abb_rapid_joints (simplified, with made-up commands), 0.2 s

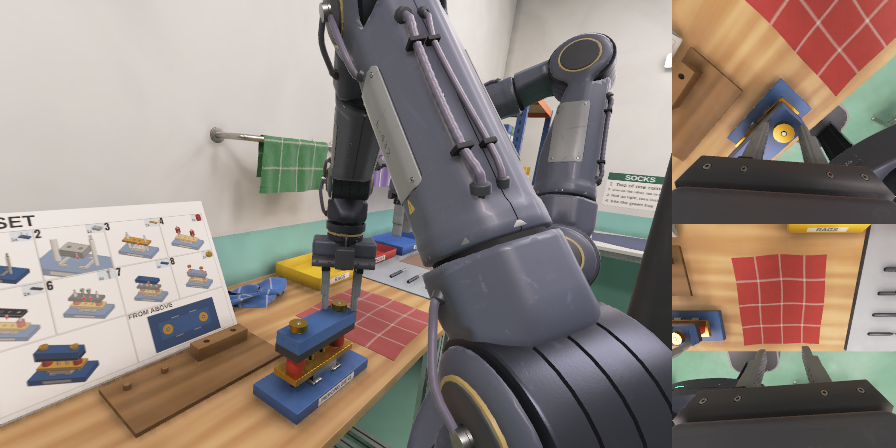R joints 1 3 -10 107 -20 68 -3, 368 -332 241, 0 1 -100, 0 -100 -1, 50. L joints -40 46 3 96 -20 55 0, 378 -81 136, -2 0 -100, -83 -55 1, 42. Torso joints 513. Base. Camera 87 443 406, 50 -84 -20, -84 -53 9
T_ROB_R: MoveAbsJ [0.5,2.9,-9.9,106.6,-20.4,68.0,-2.9], v10, fine, tool0;
T_ROB_R: g_MoveTo 49.9;
T_ROB_L: MoveAbsJ [-40.4,45.6,3.4,95.7,-19.9,54.9,0.5], v10, fine, tool0;
T_ROB_L: g_MoveTo 42.4;
Set_torso [513.0];
Set_base [0.0,0.0,0.0];

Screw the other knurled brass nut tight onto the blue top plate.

T_ROB_L: g_MoveTo 38.4;
